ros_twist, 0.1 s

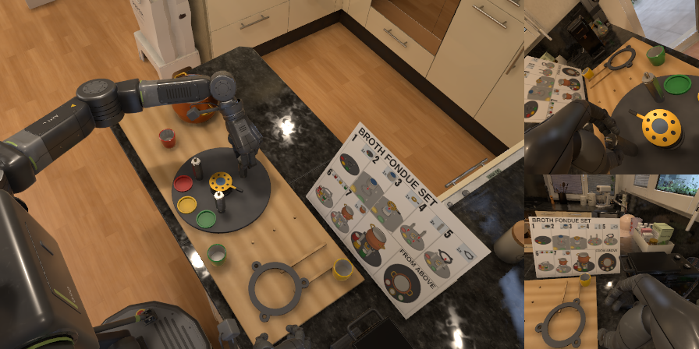R 367 -312 229, 22 48 -85, 91 -42 0, 35, tips 15 21 124, 24 71 125, 6 72 125, -10 40 66, -22 39 60. L 566 152 102, -1 0 -100, -1 100 0, 20, tips 14 -28 125, 24 -63 125, 7 -63 126, -10 -43 56, -22 -41 51. Base. Camera 244 -437 1074, 30 45 -84, 84 -55 0

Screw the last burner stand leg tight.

right_twist: {linear: {x: 0.000, y: 0.000, z: 0.000}, angular: {x: 0.00, y: 0.00, z: 0.00}}
right_gripper: {position: 0.035}
right_thumb: {thumb_x: 0.000, thumb_y: 0.000, thumb_z: 0.000}
right_index: {index_x: 0.000, index_y: 0.000, index_z: 0.000}
right_middle: {middle_x: 0.000, middle_y: 0.000, middle_z: 0.000}
right_ring: {ring_x: 0.000, ring_y: 0.000, ring_z: 0.000}
right_little: {little_x: 0.000, little_y: 0.000, little_z: 0.000}
left_twist: {linear: {x: 0.002, y: -0.003, z: -0.007}, angular: {x: 0.02, y: 0.01, z: 1.58}}
left_gripper: {position: 0.022}
left_thumb: {thumb_x: -0.003, thumb_y: 0.018, thumb_z: 0.004}
left_index: {index_x: 0.003, index_y: -0.015, index_z: 0.002}
left_middle: {middle_x: 0.001, middle_y: -0.017, middle_z: 0.005}
left_ring: {ring_x: 0.000, ring_y: 0.000, ring_z: 0.000}
left_little: {little_x: 0.000, little_y: 0.000, little_z: 0.000}
cmd_vel: {linear: {x: 0.000, y: 0.000}, angular: {z: 0.00}}
